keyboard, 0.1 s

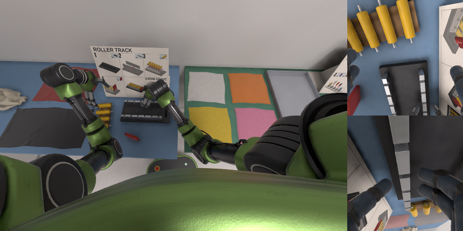R -178 688 404, -50 86 -6, -1 -8 -100, 32, tips 0 -25 146, 12 24 147, -12 24 147. L -387 587 381, 0 100 -2, 27 1 96, 119, tips 0 69 147, 12 -68 148, -12 -68 148. Base. Head -9 66. Camera 1544, 0 91 41, 100 0 0

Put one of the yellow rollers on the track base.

R> d4 r6 z5 thumb 0 -3 0 index 0 3 0 middle 0 3 -1 L> a2 f3 w1 q1 x1 thumb 0 -2 0 index 0 3 0 middle 0 2 0
